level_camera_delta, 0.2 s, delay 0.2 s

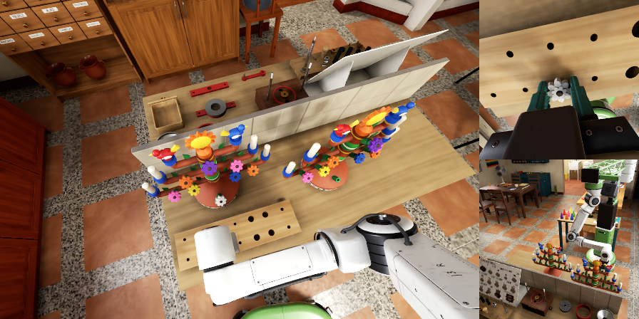R -51 676 11, 0 100 0, 96 0 29, 34. Base. Head -6 65. Camera 717, 0 91 42, 100 0 0

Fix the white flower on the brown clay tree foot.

R500486500500500500494 B500500500 E501500
